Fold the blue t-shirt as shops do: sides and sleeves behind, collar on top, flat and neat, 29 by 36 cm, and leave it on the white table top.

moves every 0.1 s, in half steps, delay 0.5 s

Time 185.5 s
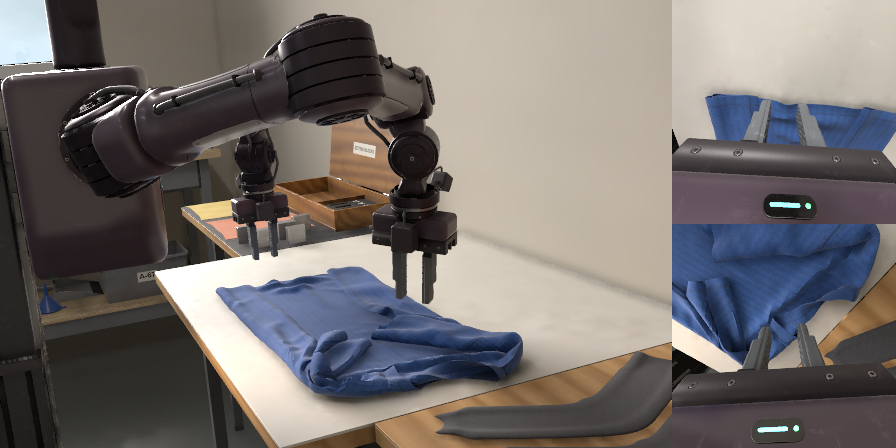C513 R521591517496599510586509449030e498505443 L455606646500600500593500537030e385517657

R481514493496528501500e502484511 L479504489e490512498
R481514493494526500500e505492512 L479502489
R481512493496524498500 L482502489
R482512492497522500500 L484502490
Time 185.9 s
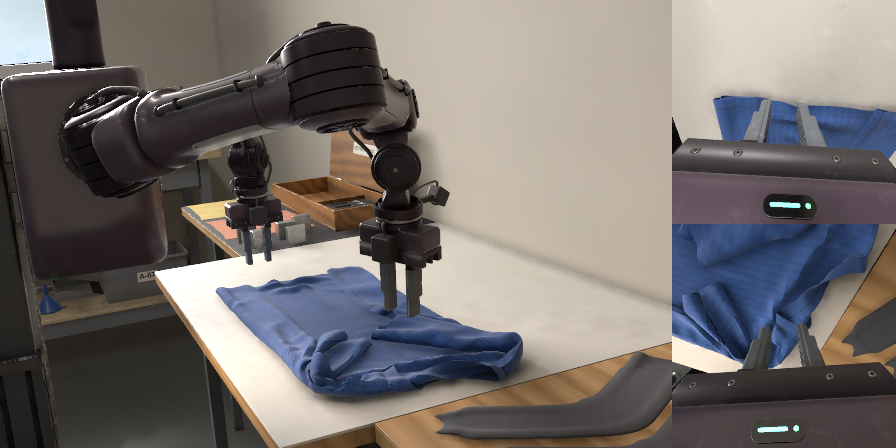C513 R517595516498600507574506433030e498507443 L452608645500600500593500537030e382519657

R483512493496520501500 L482502489
R485510495496520501500 L482500489
R486508496497518500500 L484500490
R488506495499516498500 L485500492
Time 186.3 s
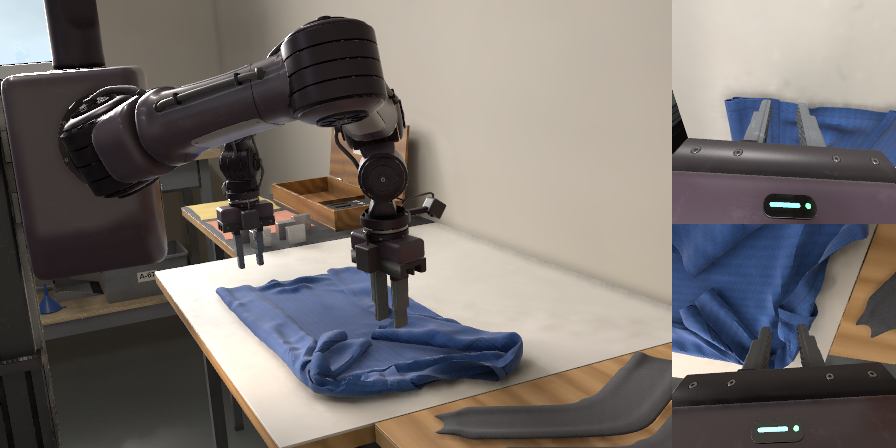C513 R512599515500600504556503417030e498506444 L448609643501600500593500537030e378522656

R492504494499510498500 L490498495
hold
hold
hold
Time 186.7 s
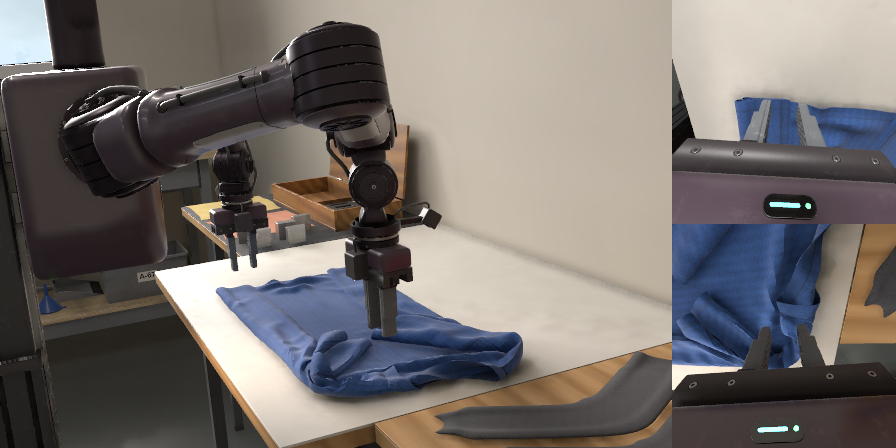C513 R510601514500600501544501410030e499507445 L445610641500600500593500537030e375524655

hold
R496504498500500500504 L502502493500500500504
R496510498 L505506490
R496516498 L508510488
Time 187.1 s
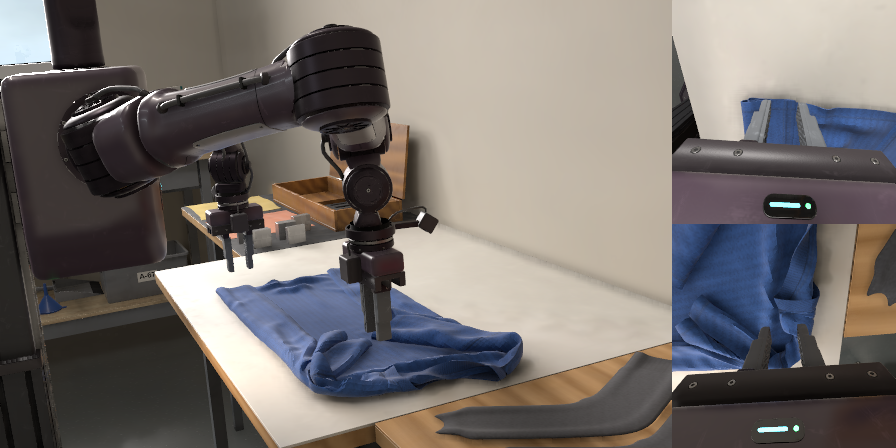C513 R508602513501600500537500407030e499508445 L443610640500600500593500537030e373525654

R495518497501500502500 L508510488
R495520497 L508510488
R496520495 L508512488
R496522495 L506512489
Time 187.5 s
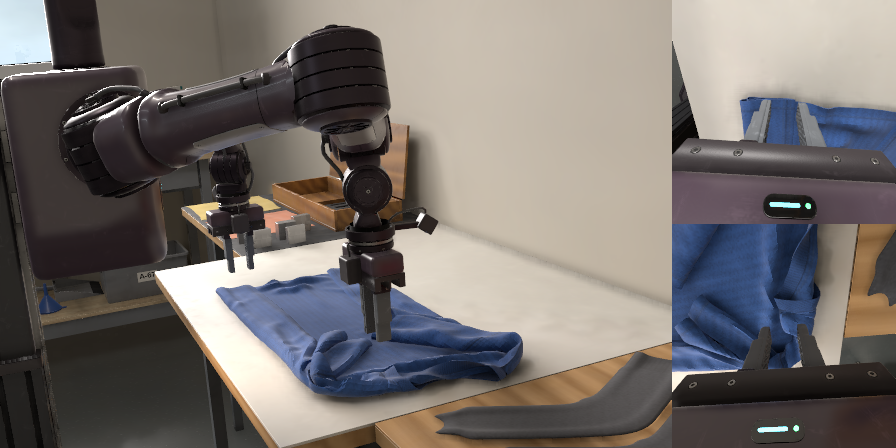C513 R508603513500600500537499407030e499508445 L443610640500600500593500537030e374524655

R496524498 L505512490
R497522500 L500512494
R499522498 L500512497
R499522498500498500500 L499510498
